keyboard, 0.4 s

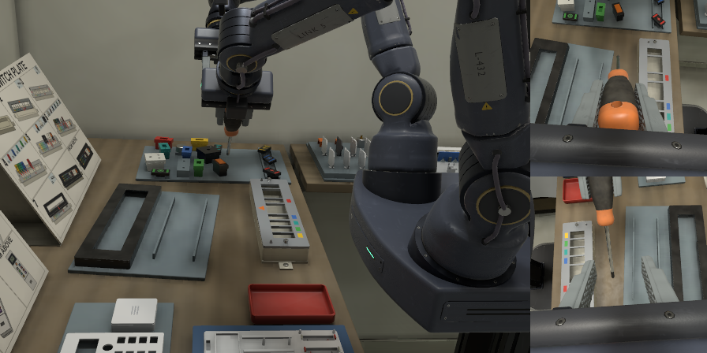R -65 260 1054, 7 74 -67, -99 0 -10, 49. L -36 282 933, -7 71 70, 100 0 9, 33. Base. Camera 529, 3 38 92, 100 -7 0

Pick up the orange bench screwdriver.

R> a33 f2 w76 L> d8 f2 w28 k4 q13 l1 x33
